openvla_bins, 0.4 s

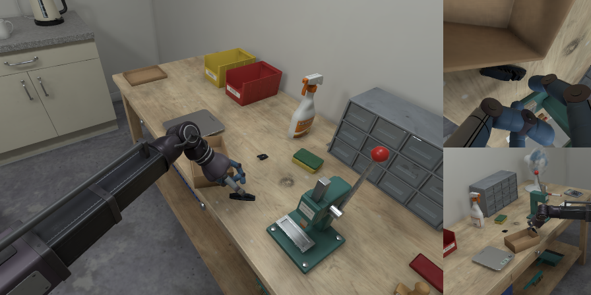R 51 122 801, 62 62 48, 78 -42 -46, 35, tips 0 29 102, 20 12 147, -20 12 147. Camera 673, 4 -75 -67

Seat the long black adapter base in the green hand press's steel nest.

125 143 142 131 105 157 61 128 128 128 128 128 128 128 128 128
